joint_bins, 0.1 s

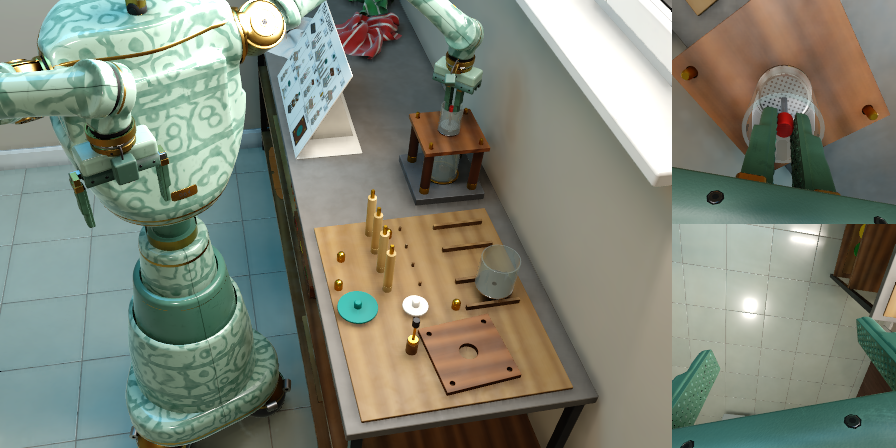R joints 132 36 -105 95 -99 120 -164, 430 -181 540, 1 0 -100, 0 100 0, 110. L joints 42 111 -82 80 134 -65 93, 164 718 243, 0 1 -100, -92 -39 -1, 13. Torso joints 452. Base. Camera 1282 -358 1314, -59 39 -70, 53 85 3

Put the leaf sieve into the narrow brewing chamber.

128 128 128 128 128 128 128 255 128 127 127 127 128 129 127 0 128 128 128 128
